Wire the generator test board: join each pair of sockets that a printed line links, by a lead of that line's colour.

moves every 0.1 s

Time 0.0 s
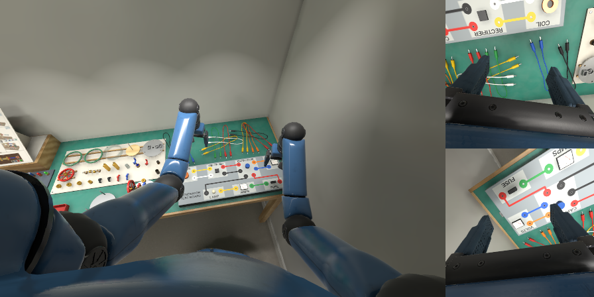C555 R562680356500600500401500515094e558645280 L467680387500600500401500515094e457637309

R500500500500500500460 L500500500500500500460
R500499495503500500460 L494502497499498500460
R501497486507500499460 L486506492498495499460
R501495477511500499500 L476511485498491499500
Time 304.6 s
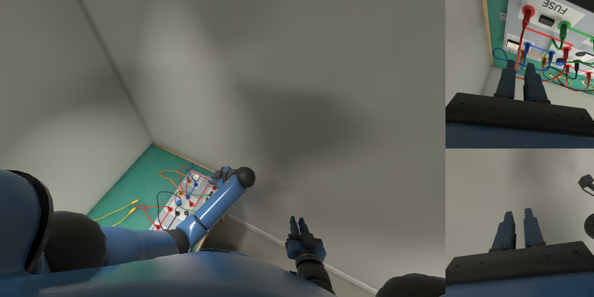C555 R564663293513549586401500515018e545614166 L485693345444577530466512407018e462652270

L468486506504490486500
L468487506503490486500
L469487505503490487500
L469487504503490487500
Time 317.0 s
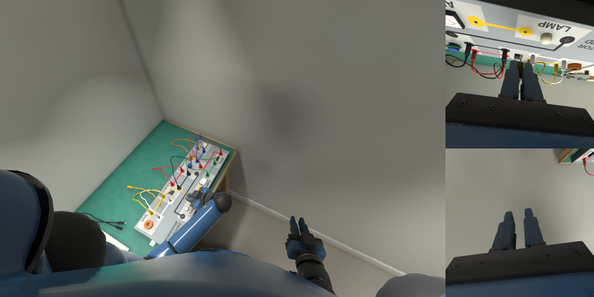C555 R564663293513549586401500515018e545614166 L462707327434567532456500410011e445654252

L503520498
L501511500
L500503500
hold
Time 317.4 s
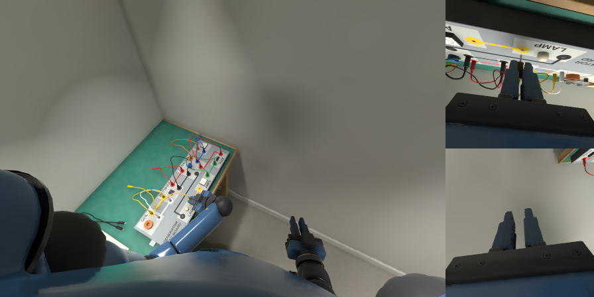C555 R564663293513549586401500515018e545614166 L462712327434568533456500410011e446654253

hold
hold
hold
hold
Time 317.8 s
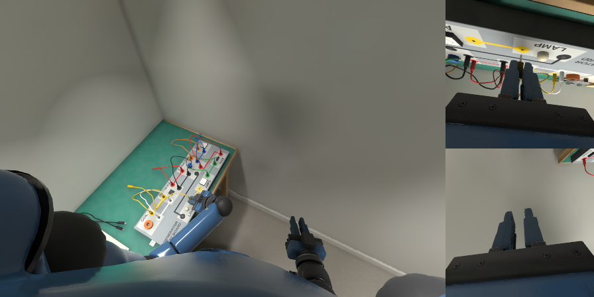C555 R564663293513549586401500515018e545614166 L462712327434568533456500410011e445654253

L500499499
hold
hold
hold
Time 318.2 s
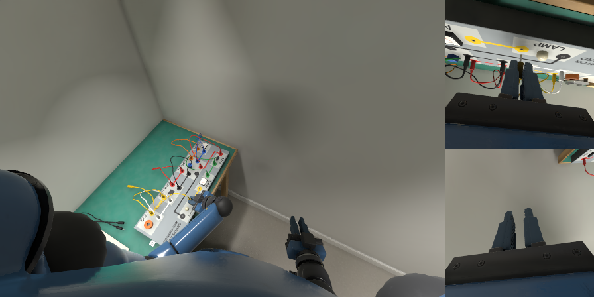C555 R564663293513549586401500515018e545614166 L462712326434568533456500410011e445654253

L500503500
L500506501500501500500
L500507501
L500506500
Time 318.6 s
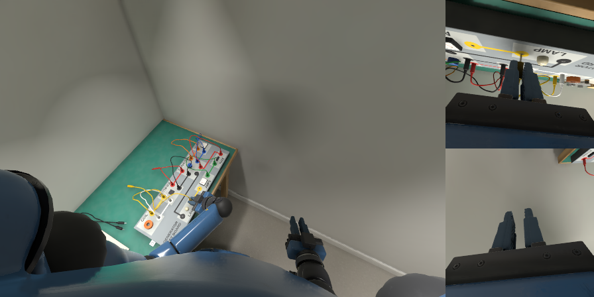C555 R564663293513549586401500515018e545614166 L462715327434568533455500411011e446654253

L500505499
L500504500500500499500
hold
hold
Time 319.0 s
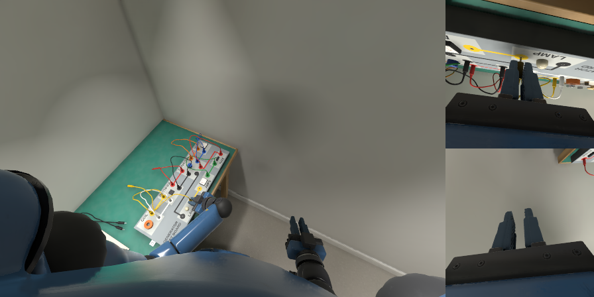C555 R564663293513549586401500515018e545614166 L462716327435568533455500411011e446654253

L500506500
L499511500499500499500
L499511500498500498500
L499511500498500497500
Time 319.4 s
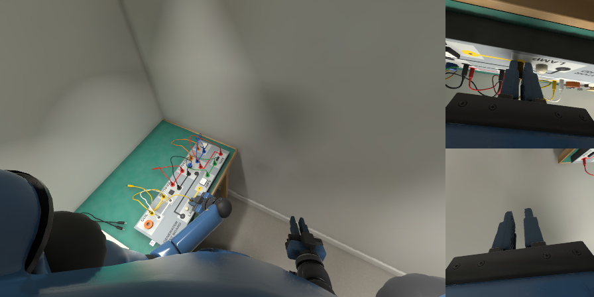C555 R564663293513549586401500515018e545614166 L462718327435568533455500411011e446654254

L499509500499500498500
L499507500499500500500
L500504500
L500500500
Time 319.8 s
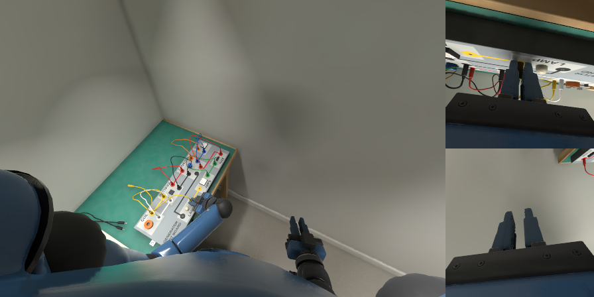C555 R564663294513549586401500515018e545614166 L462718327434567533455500411011e447654255

hold
L500500500500500499500
hold
hold
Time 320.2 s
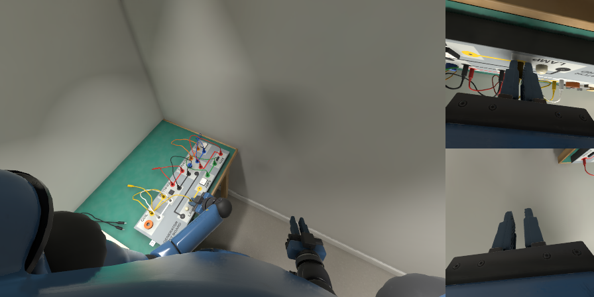C555 R564663293513549586401500515018e545614166 L462718327435568533455500411011e446654254

L500500500500500500510
L500500500500500500508
hold
hold
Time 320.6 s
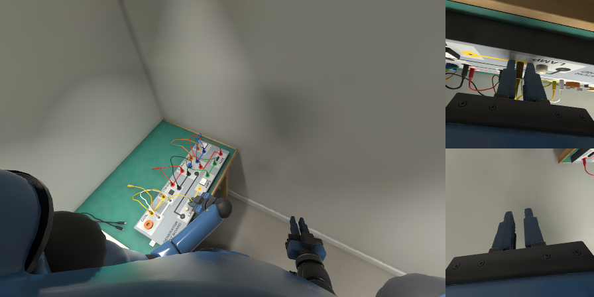C555 R564663293513549586401500515018e545614166 L462718326435568533455500411017e446654253

hold
hold
L501498499
L506488497
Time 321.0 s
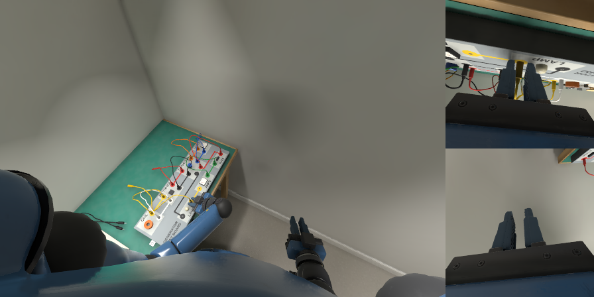C555 R564663293513549586401500515018e545614166 L463717326435568533455500411019e446654253

L510478495499501500500
L506471498496505502500
L499469502492509504500
L493474506489511505500
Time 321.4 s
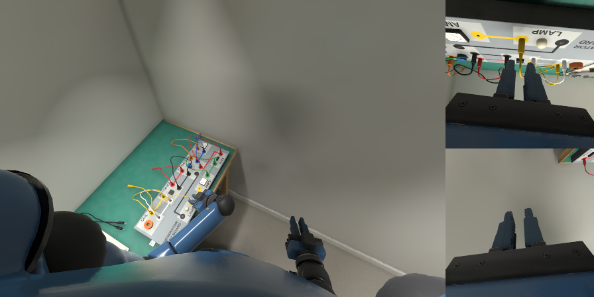C555 R564663293513549586401500515018e545614166 L464705326436569533447491416019e444654252

L489482509487512505500
L486487509487513505500
L485490509488514506500
L485492510488514506500
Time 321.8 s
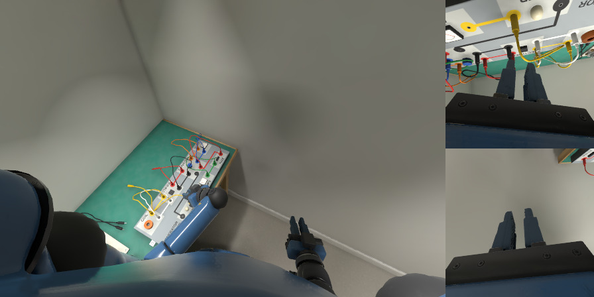C555 R564663293513549586401500515018e545614166 L458699330437570532433471432019e444654250

L485493510488513505500
L484493509488513505500
L483494510488514505500
L483495510487514505500
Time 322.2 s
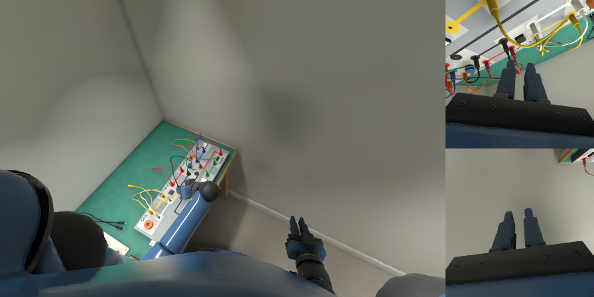C555 R564663293513549586401500515018e545614166 L451696335438572532424455454019e444654248

L483496509487514505500
L482496510488514505500
L482496510488514505500
L482496509488514504500
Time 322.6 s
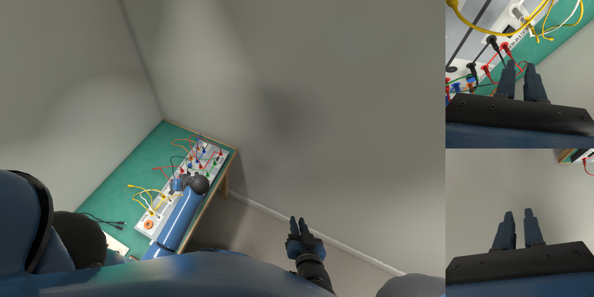C555 R564663293513549586401500515018e545614166 L443695339440574531420443481019e445654248

L482497509488514504500
L482497509488514505500
L482497509488514505500
L481497509488514504500
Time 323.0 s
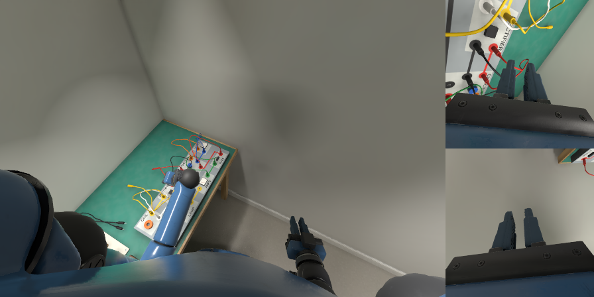C555 R564663293513549586401500515018e545614166 L434694343442576529423437509019e447654248

L481498509488514504500
L481498509488514504500
L481498508488514504500
L481499507488515504500
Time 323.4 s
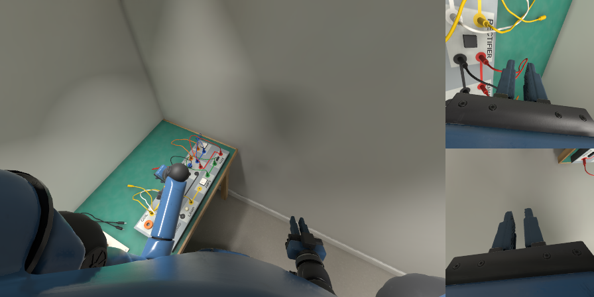C555 R564663293513549586401500515018e545614166 L426693346444578528432437537019e449654251

L480499508488515505500
L480500507488514504500
L481500507488514504500
L480501507489514504500
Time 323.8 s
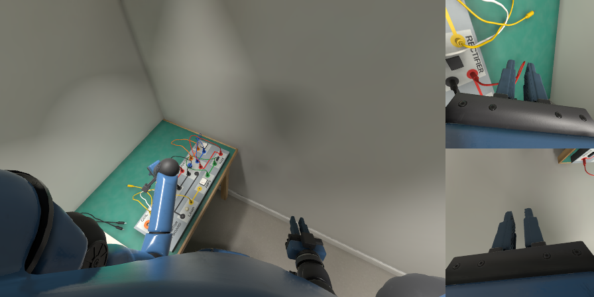C555 R564663293513549586401500515018e545614166 L417693350445579526446443562019e450654254

L480502506488514504500
L480504505488514504500
L479505506488514504500
L479506504488514504500
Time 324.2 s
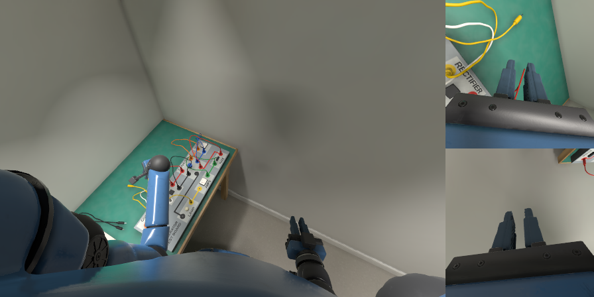C555 R564663293513549586401500515018e545614166 L408695352445581522465454581019e449654259

L479508504488515504500
L478511503488514504500
L477513501487514504500
L477516500487514504500
